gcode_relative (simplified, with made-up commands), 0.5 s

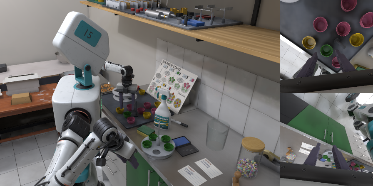R 263 -369 212, 34 37 -86, -73 68 1, 44. L 303 309 83, 0 0 -100, 94 -34 0, 65. Base. Camera 197 -1117 878, 12 89 -43, 99 -12 2

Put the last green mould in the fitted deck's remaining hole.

T2 G91 G1 X0.8 Y-0.8 Z-29.0 A-0.1 B0.2 C0.0 S65.2
